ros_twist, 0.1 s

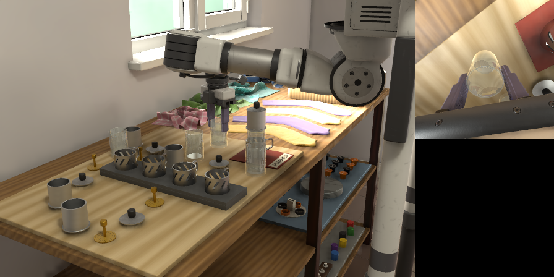R 702 -224 81, -1 0 -100, -94 35 1, 54. Base. Camera -30 996 540, 50 -80 -33, -85 -53 -2

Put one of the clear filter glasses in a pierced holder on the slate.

twist: {linear: {x: -0.001, y: 0.000, z: -0.003}, angular: {x: 0.00, y: 0.00, z: 0.00}}
gripper: {position: 0.046}
cmd_vel: {linear: {x: 0.000, y: 0.000}, angular: {z: 0.00}}
